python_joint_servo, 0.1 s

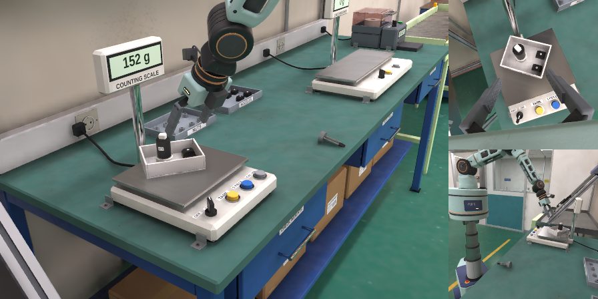R joints -42 62 -7 83 -37 6 53, 635 432 192, 49 21 -85, 39 -92 0, 80. Torso joints 405. Camera -172 670 528, 84 -33 -43, -37 -93 -2
arm.servo_j([-0.737, 1.077, -0.115, 1.451, -0.640, 0.098, 0.933])
arm.gripper.move(0.080)
torso.move(0.405)

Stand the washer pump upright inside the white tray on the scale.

arm.servo_j([-0.742, 1.067, -0.120, 1.467, -0.638, 0.095, 0.936])
